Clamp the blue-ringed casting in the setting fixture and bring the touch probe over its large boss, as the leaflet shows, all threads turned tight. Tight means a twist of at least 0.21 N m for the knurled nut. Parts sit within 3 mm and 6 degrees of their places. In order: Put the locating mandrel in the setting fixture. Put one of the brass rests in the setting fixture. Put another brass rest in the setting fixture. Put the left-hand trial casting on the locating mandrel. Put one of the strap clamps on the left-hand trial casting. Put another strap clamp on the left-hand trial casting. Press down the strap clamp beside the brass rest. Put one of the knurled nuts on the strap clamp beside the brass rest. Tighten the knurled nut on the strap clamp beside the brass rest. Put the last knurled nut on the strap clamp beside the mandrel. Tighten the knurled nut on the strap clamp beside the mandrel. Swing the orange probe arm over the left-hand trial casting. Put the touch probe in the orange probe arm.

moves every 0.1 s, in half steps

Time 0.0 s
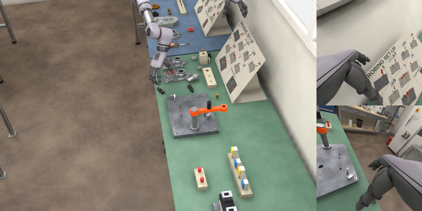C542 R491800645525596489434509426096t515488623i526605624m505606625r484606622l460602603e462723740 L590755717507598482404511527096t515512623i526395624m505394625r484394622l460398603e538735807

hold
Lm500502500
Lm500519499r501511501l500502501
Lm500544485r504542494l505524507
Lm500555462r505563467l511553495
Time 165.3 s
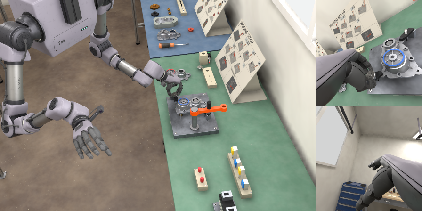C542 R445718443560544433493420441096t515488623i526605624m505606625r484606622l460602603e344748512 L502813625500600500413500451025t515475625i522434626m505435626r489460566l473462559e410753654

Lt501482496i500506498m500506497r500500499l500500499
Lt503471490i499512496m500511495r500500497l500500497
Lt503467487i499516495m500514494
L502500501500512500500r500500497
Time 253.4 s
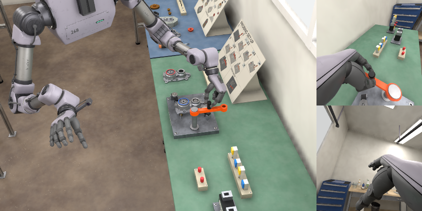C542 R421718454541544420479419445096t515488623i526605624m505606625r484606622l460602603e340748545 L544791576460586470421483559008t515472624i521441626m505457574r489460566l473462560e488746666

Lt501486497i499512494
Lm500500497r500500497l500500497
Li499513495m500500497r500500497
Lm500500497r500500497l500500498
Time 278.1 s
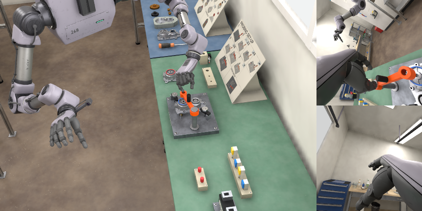C542 R421718454541544420479420445096t515488623i526605624m505606625r484606622l460602603e340748545 L518779593516587453580516557020t515478624i523429625m505457574r489460566l473463559e505710698

hold
hold
hold
L501482498t500503500i500497500
L501466498t500504500i500496500
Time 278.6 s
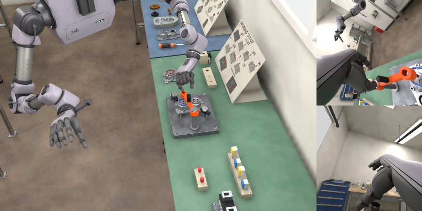C542 R421718454541544420479419445096t515488623i526605624m505606625r484606622l460602603e340748545 L518777593516587452580517557021t515479624i523429625m505457574r489460566l473463559e508707698

L502464501
L500472500
hold
L500496500
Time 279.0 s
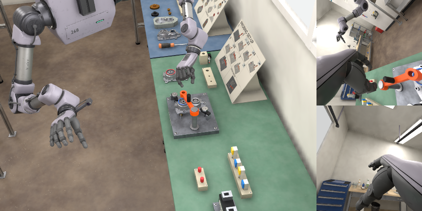C542 R421718454541544420479420445096t515488623i526605624m505606625r484606622l460602603e340748545 L518771593516587453580517557026t515482624i523425625m505457574r489460566l473463559e516693697

hold
hold
hold
B500502506
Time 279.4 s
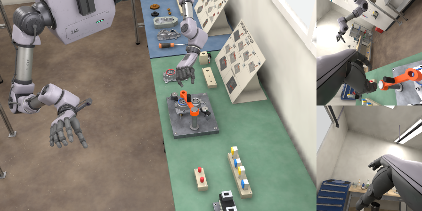C542 R421718454541544420479420445096t515488623i526605624m505606625r484606622l460602603e340748545 L518771593516587453580517557026t515482624i523425625m505457574r489460566l473463559e516693697

B499506516
B498510528
B496515539
B495518548
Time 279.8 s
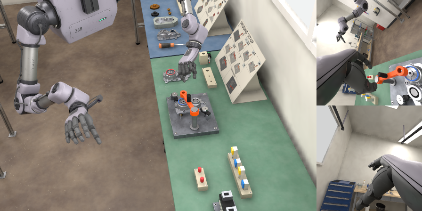C542 R437717459547544424483419443096t515488623i526605624m505606625r484606622l460602603e349748544 L522771605519587454576517563026t515482624i523425625m505457574r489460566l473463559e512693709

B495521556
B495523563
B494526571
B492528576
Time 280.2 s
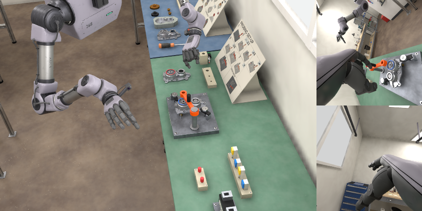C542 R472717476560544434494419441096t515488623i526605624m505606625r484606622l460602603e370748544 L529771636528586458562517576026t515482624i523425625m505457574r489460566l473463559e499693736

B492528578
B492529579
B493528576
B493527574
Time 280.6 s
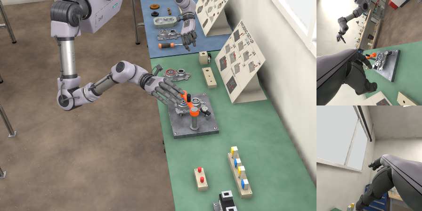C542 R510718507574544449508419441096t515488623i526605624m505606625r484606622l460602603e395748549 L528771676537586466543517589026t515482624i523425625m505457574r489460566l473463559e476693766

B493526571
B494524565
B495521558
B496517548
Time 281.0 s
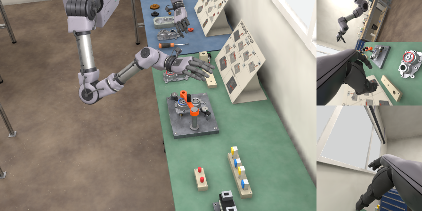C542 R537718540583544465519420444096t515488623i526605624m505606625r484606622l460602603e416748558 L520771709543587474524517596026t515482624i523425625m505457574r489460566l473463559e451693787

B497514538
B498511528
B498507518
hold
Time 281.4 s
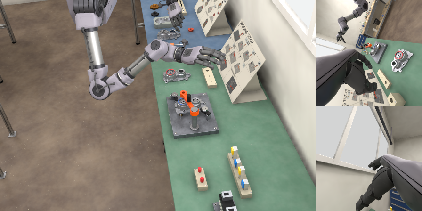C542 R546718557586544473525420446096t515488623i526605624m505606625r484606622l460602603e424748563 L515771723545586478515517597026t515482624i523425625m505457574r489460566l473463559e439693794

hold
hold
hold
hold
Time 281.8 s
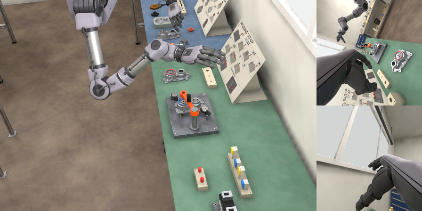C542 R546718556586544473525420446096t515488623i526605624m505606625r484606622l460602603e424748563 L514771723545587478515517597026t515482624i523425625m505457574r489460566l473463559e439693794

hold
L512512505496482505500
L526526512491464511500
L537536516487450515500
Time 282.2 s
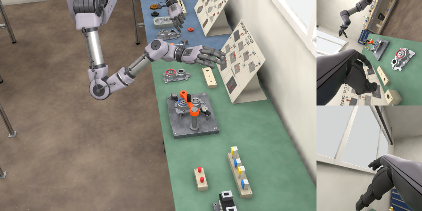C542 R546718557586544473525420446096t515488623i526605624m505606625r484606622l460602603e424748563 L517774725544588481502520598026t515482624i523425625m505457574r489460566l473463559e434700792

L542540518484442518500
L548546521480438520500
L547548522477440520500
L546550524473442522500
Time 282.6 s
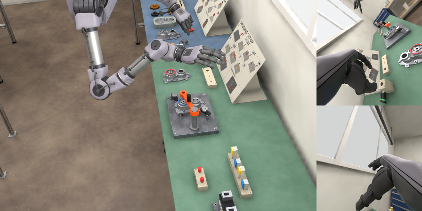C542 R546718556586544473525419446096t515488623i526605624m505606625r484606622l460602603e424748563 L526784729537592486457531585026t515482624i523425625m505457574r489460566l473463559e425723779

L547552525470442522500
L547554525468444525500
L547556525465448525500
L549560526462450525500
